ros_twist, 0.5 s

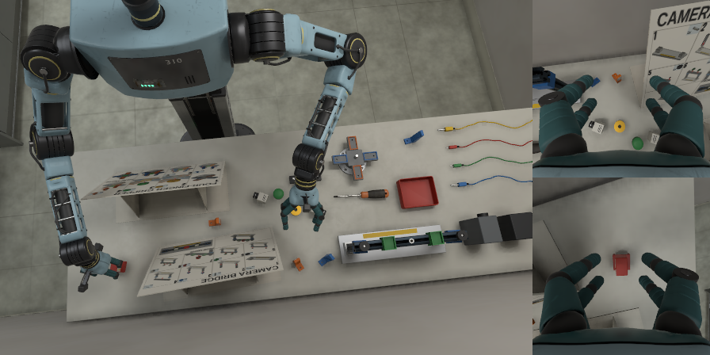R 532 -327 114, 23 -6 -97, -24 -97 0, 52, tips 18 -34 131, 19 34 131, -19 34 131, -19 -34 131. L 458 309 252, 70 -10 -71, -15 -99 0, 73, tips 18 45 131, 19 -44 131, -19 -44 131, -19 45 131. Base. Camera 564 184 1315, -23 3 -97, 10 99 1

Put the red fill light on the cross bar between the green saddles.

right_twist: {linear: {x: 0.004, y: -0.001, z: -0.032}, angular: {x: 0.02, y: 0.00, z: 0.03}}
right_gripper: {position: 0.034}
right_thumb: {thumb_x: 0.000, thumb_y: 0.019, thumb_z: -0.001}
right_index: {index_x: 0.000, index_y: -0.024, index_z: -0.003}
right_middle: {middle_x: 0.000, middle_y: -0.024, middle_z: -0.002}
right_ring: {ring_x: 0.000, ring_y: 0.023, ring_z: -0.002}
left_twist: {linear: {x: 0.000, y: 0.000, z: 0.000}, angular: {x: 0.00, y: 0.00, z: 0.00}}
left_gripper: {position: 0.074}
left_thumb: {thumb_x: 0.000, thumb_y: 0.000, thumb_z: 0.000}
left_index: {index_x: 0.000, index_y: 0.000, index_z: 0.000}
left_middle: {middle_x: 0.000, middle_y: 0.000, middle_z: 0.000}
left_ring: {ring_x: 0.000, ring_y: 0.000, ring_z: 0.000}
cmd_vel: {linear: {x: 0.000, y: 0.000}, angular: {z: 0.000}}
